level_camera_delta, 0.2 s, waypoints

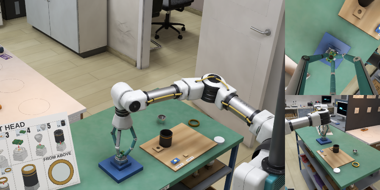R -40 1084 1343, 0 100 -1, 67 -1 -74, 21, tips 0 -21 202, 11 9 199, -12 9 199. Base. Camera 1170, 2 51 86, 100 -4 0

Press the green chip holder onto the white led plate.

R500508499500500500485t500525492i494482495m506482495
